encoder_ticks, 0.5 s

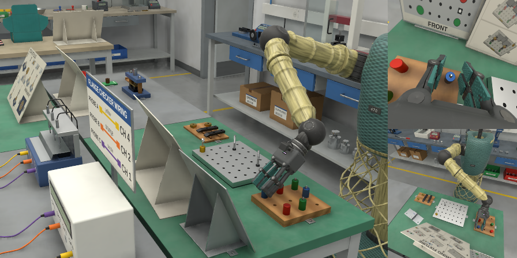R joints 110 4 58 89 58 62 105, 900 164 65, 75 -4 -66, -6 -100 -1, 39. Torso joints 569. Camera 1745 1141 753, -48 -80 -37, -86 51 1
3302,2095,2707,3057,2703,2752,3241,39,569

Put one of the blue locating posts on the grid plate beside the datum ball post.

3300,2095,2707,3058,2701,2752,3243,0,569
